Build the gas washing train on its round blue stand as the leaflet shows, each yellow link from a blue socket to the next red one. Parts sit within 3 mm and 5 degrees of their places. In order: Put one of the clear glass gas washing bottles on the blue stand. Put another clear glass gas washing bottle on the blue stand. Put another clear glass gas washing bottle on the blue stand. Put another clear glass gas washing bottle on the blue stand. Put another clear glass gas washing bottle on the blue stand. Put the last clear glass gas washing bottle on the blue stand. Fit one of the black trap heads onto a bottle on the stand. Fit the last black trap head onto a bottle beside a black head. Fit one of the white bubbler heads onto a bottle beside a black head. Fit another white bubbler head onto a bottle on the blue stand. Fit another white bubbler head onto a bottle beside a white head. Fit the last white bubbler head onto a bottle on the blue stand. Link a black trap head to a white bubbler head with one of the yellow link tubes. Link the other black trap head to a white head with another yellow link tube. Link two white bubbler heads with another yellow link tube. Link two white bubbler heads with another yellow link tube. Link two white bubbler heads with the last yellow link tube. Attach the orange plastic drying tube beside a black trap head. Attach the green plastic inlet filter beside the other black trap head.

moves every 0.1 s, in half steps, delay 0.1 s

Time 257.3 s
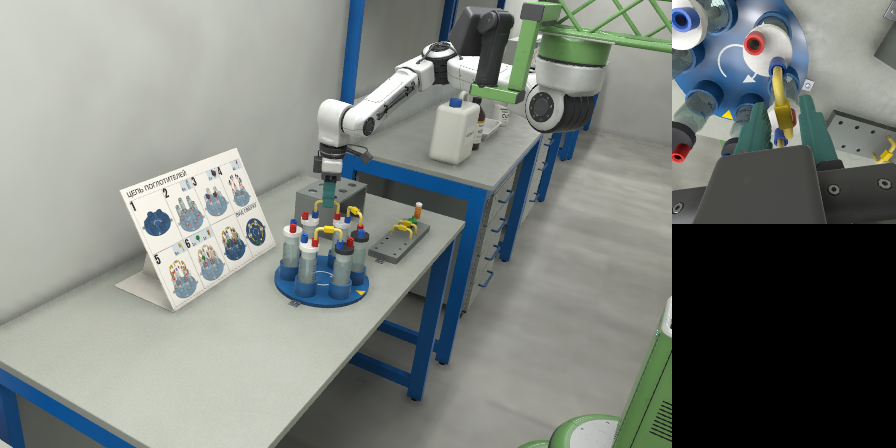C525 R509650602500600500498500600028e576560646

R553458541500512500500
R575490558500516500500
R584516563499518498500e587496544
R586534567499520498500e589504540
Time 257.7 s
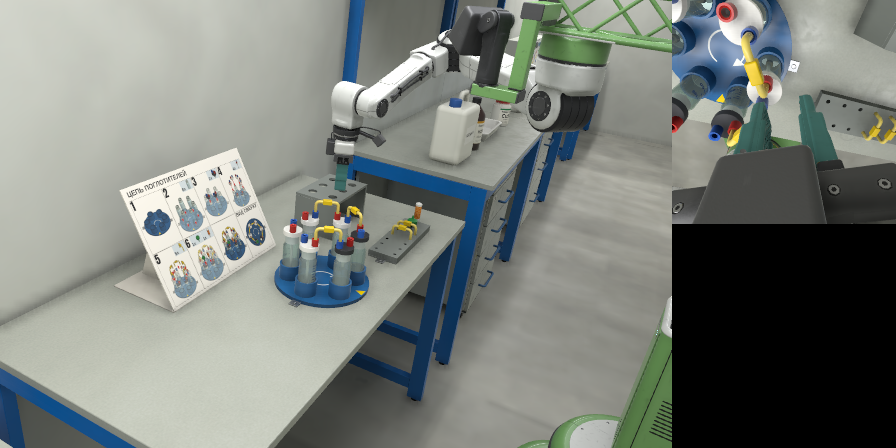C525 R518641609500600500505500600028e587553652

R583542566500520500500e589514536
R584548563500520500500e584520529
R581550563500520500500e583520525
R581556563500520500500e585526521
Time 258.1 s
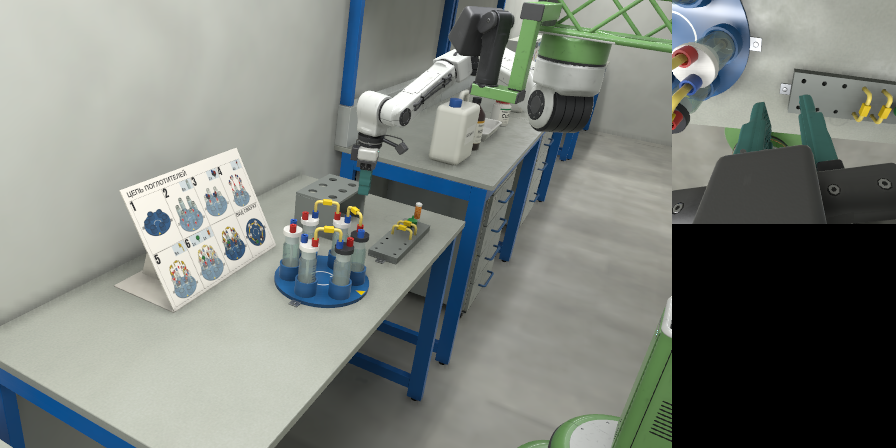C525 R536649623500600500519500598028e605555660

R580560561500520500500e582530516
R579560560500518500500
R576562559500518500500
R573568559500520500500
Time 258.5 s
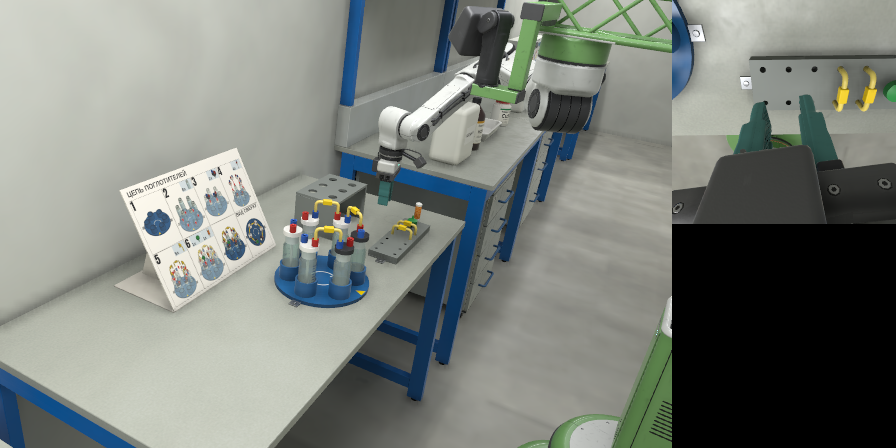C525 R552661636500600500532500595028e623561664

R570570554500520500500e563540500
R557566543502516499500
R541558530502510499500
R520536515
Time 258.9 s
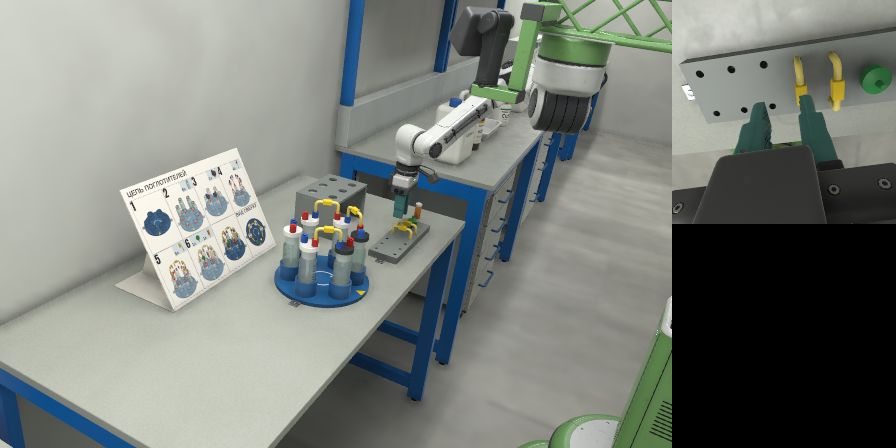C525 R566676647500600500545500590028e636570664

hold
R501500502
hold
hold
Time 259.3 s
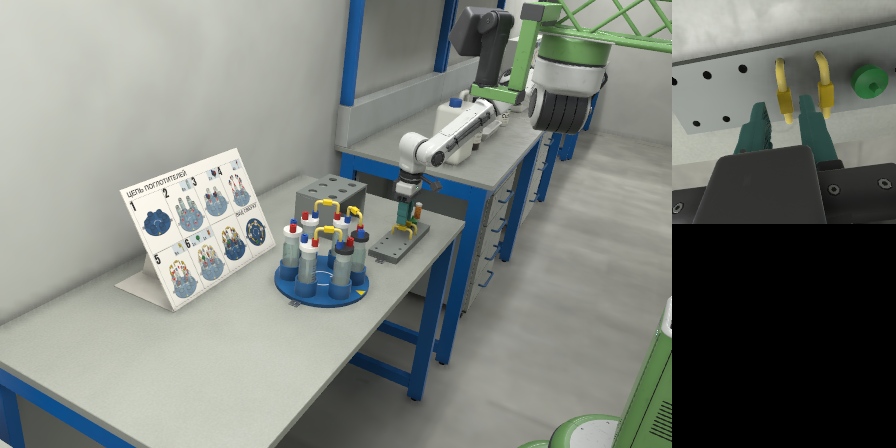C525 R569680649500600500546500589028e638573664

hold
R499522498
R500542500500502500480
R500542500
R500524500e507530495
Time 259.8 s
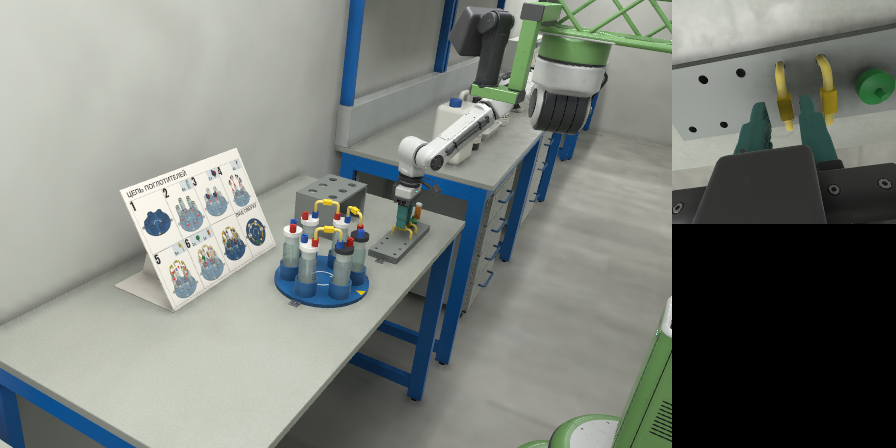C525 R569685649500600500547500588028e638577664

R499510498
hold
hold
hold
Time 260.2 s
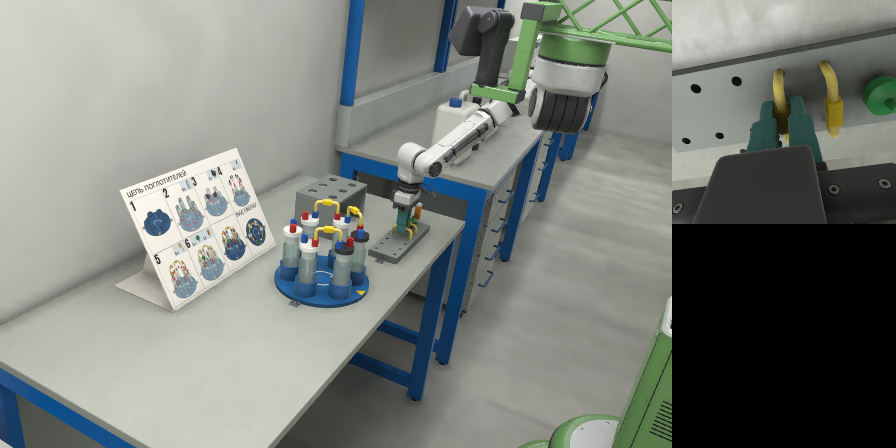C525 R569688649500600500547500588013e638581663

hold
R500498500500500500496
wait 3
R500476500
R500450500
R498420497500502500500
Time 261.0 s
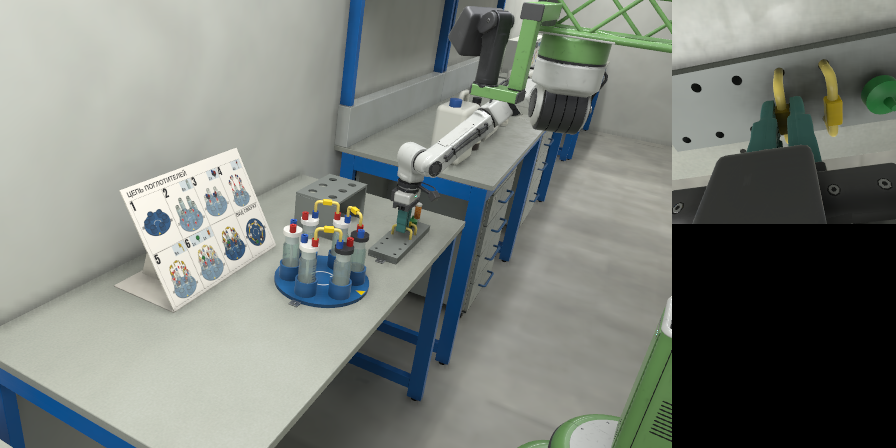C525 R569686649500600500547500588012e638580663

R490402490500504500500e503426505
R478396476500508500500
R464400462500510500500
R450410450497512500500
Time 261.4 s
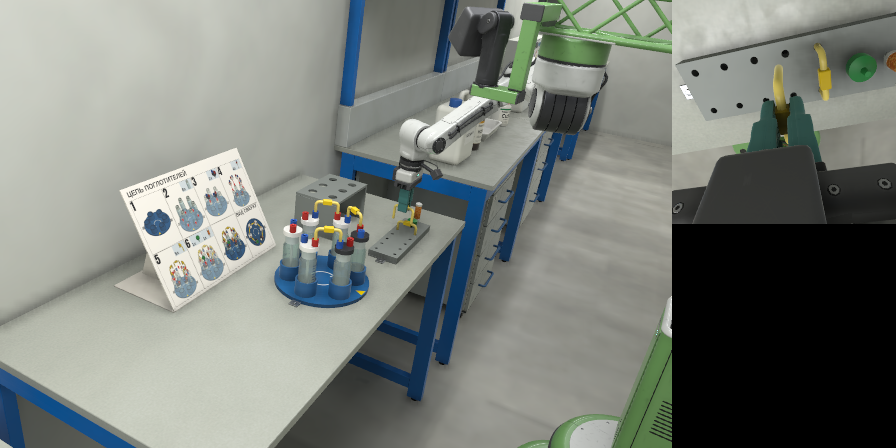C525 R566668647500600501550500587012e639567664

R443418443499514498500e445454502
R438428436500514500500e430462498
R434434434500514500500e426468496
R432440431500514500500e421476492
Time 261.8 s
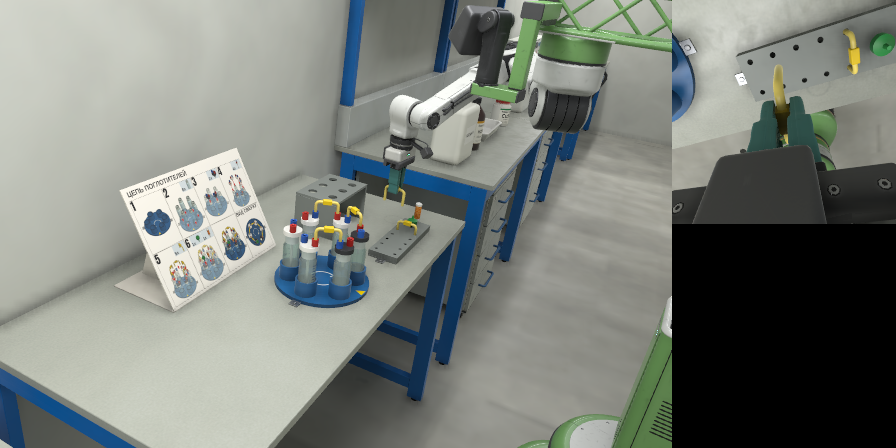C525 R557652637500600500557500582012e629557664

R428442429500514500500e416476488
R425448425498514501500e412480483
R425454425498514501500e408482477
R424460424500514500500e404488472
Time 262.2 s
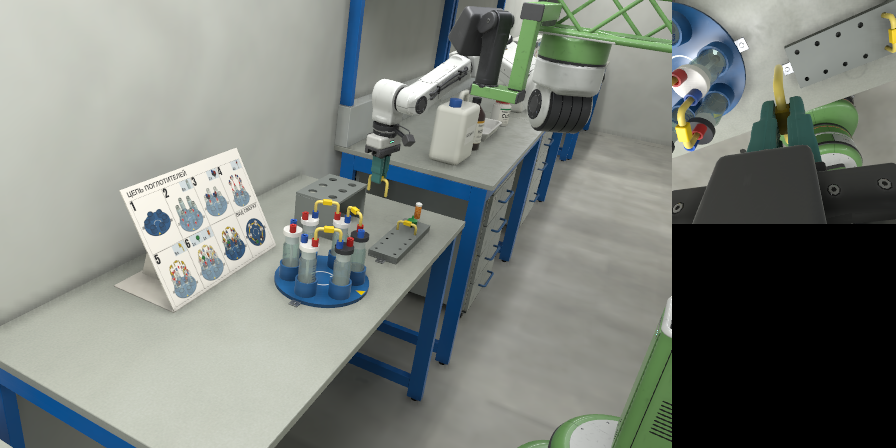C525 R541639621500600500566500575012e612552661

R422466420500512500500e399492464
R419474420500512500500e401496460
R419482420500514500500e401500452
R418490418498514501500e404506447
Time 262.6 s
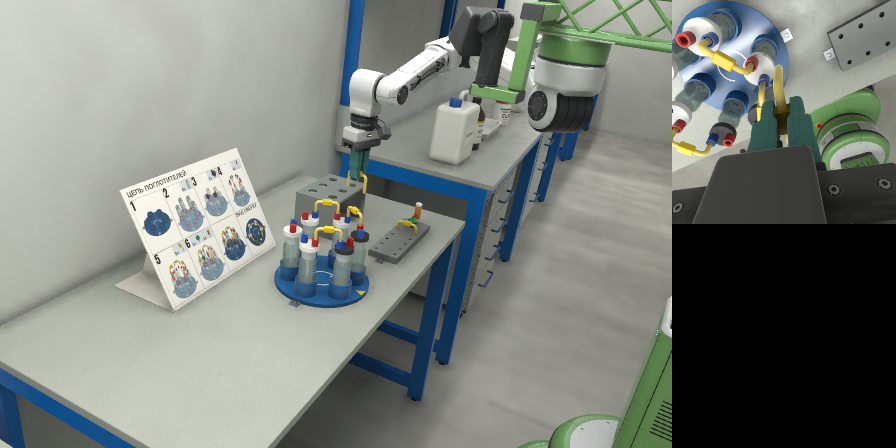C525 R527632606500600500572500570012e591550654

R418498418498514501500e409512444
R419508420501514502500e409518437
R421516419501514502500e413524432
R423532422501512502500e418534428
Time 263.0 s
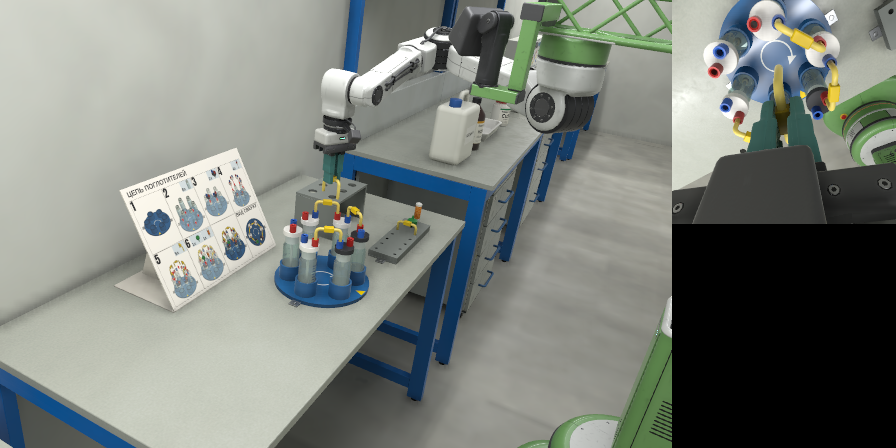C525 R508631587500600500579500561012e571552642

R431544429498512501500e430538432
R449556448498510501500
R469560470
R488542489501502502500
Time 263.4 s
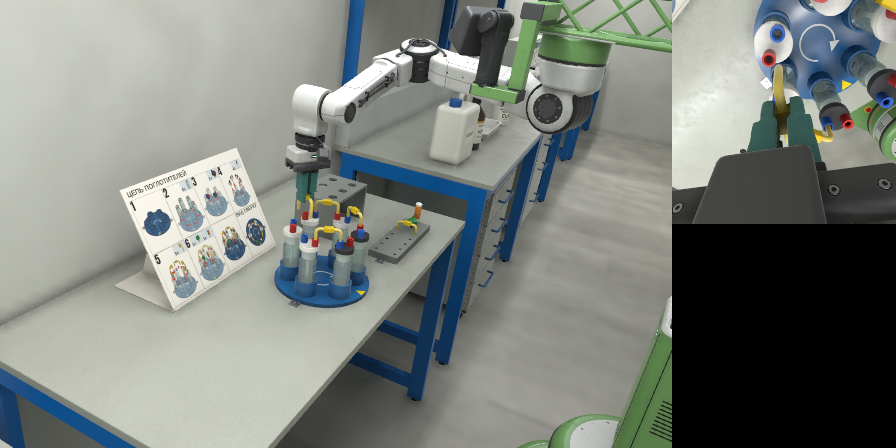C525 R495638573501600500584500554012e557560627

hold
R500500500
hold
hold
R502502499
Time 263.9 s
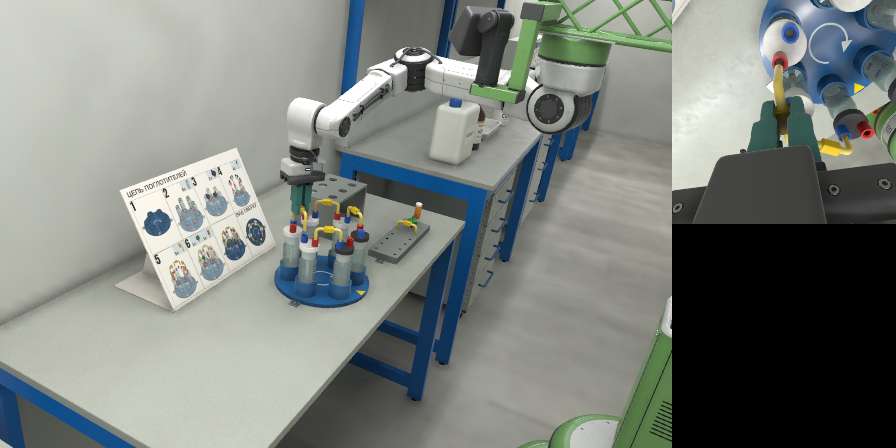C525 R492645571500600500585500553012e555564625

R503506500
R503510500
R500510500
R500512500
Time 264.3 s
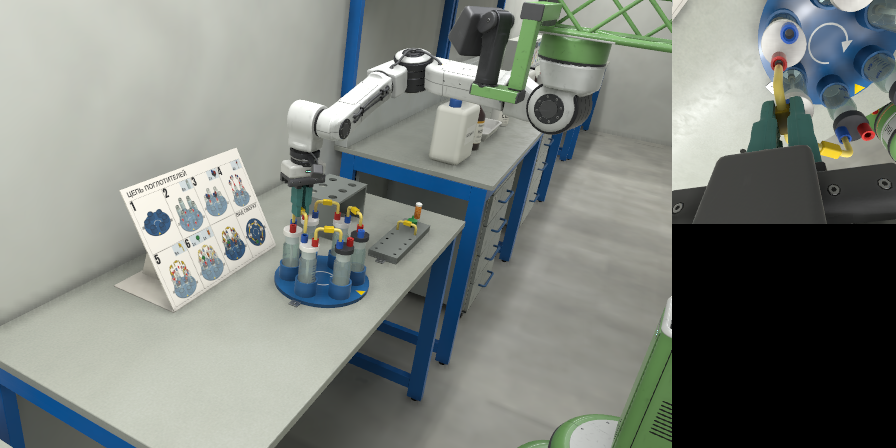C525 R493647571500600500585500553012e555564626

R500512500
R500512500
R500510500
R500512500
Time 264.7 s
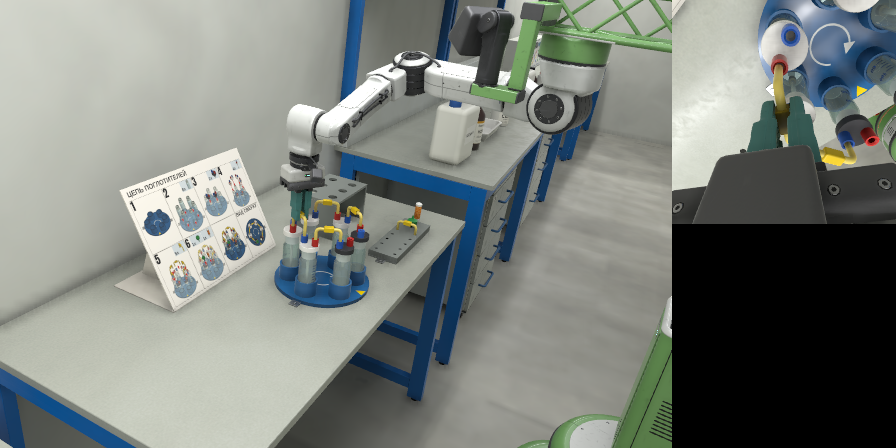C525 R492649571500600500585500553012e555566625

R500512500
R500512500e497498500
R500510500e498500497
R500508500
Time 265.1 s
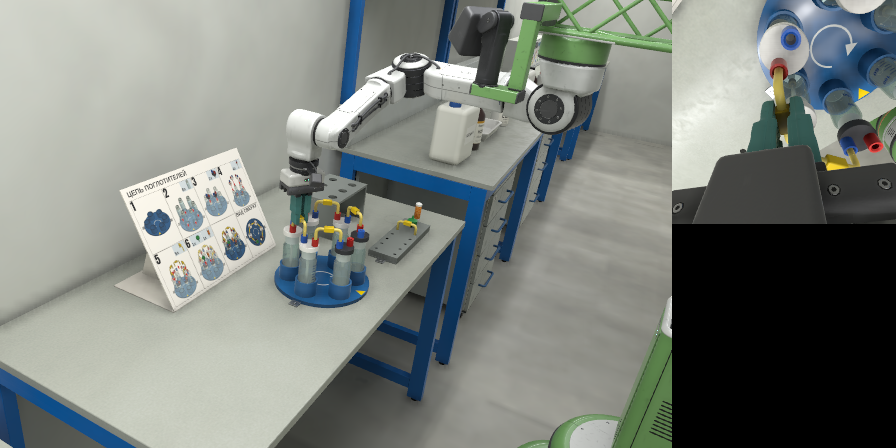C525 R492651571500600500585500553012e555567625

R502508499
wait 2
R502502499500500500515
R502504499
R502502499
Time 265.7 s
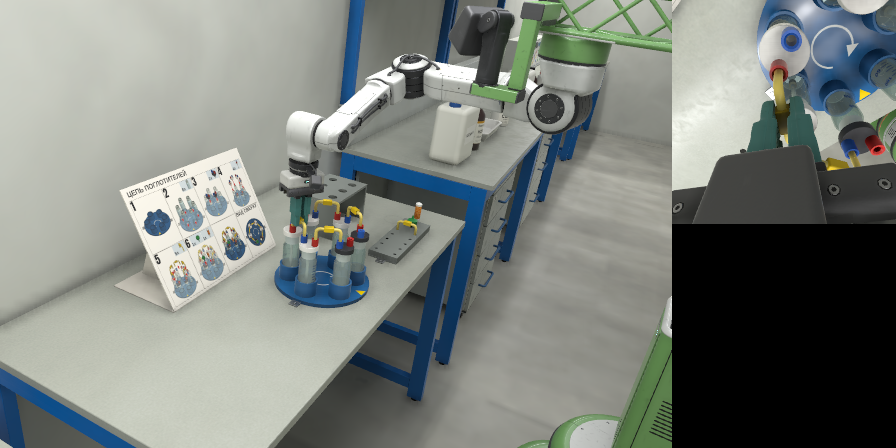C525 R492653571500600500585500553012e555568625

R500500500
R500492500
R500486500
R501466502
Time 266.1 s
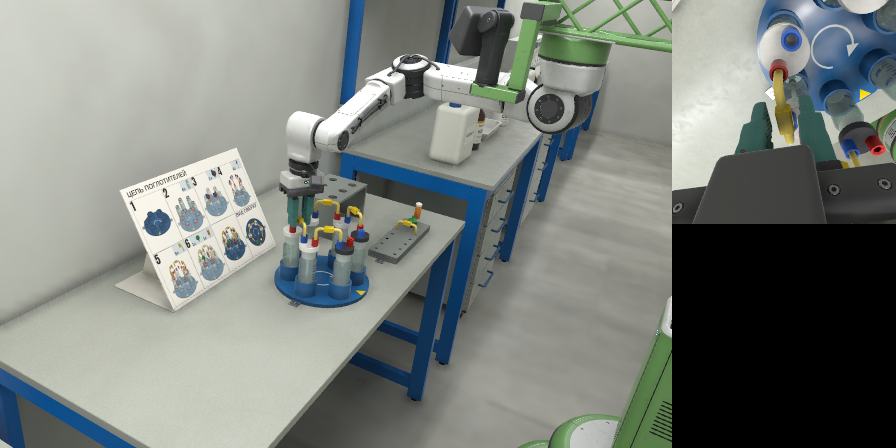C525 R492653571500600500585500553027e555568625

R503446505
R523442523500498500500e522460528
R544454545500496500500e541460547
R563470566500492500500e560466565
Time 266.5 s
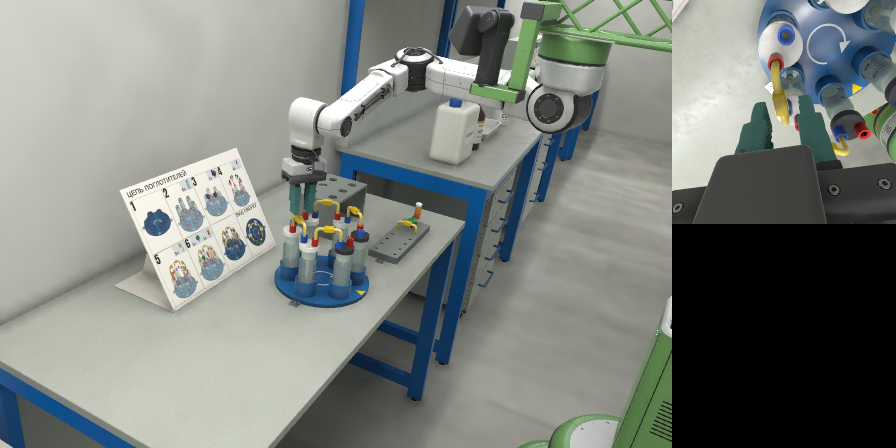C525 R494644573500600500584500554027e557563628

R573484576499488498500e571478570
R576488581499486498500e582478572
R576494581500486500500e586482567
R578502580500486500500e586490559
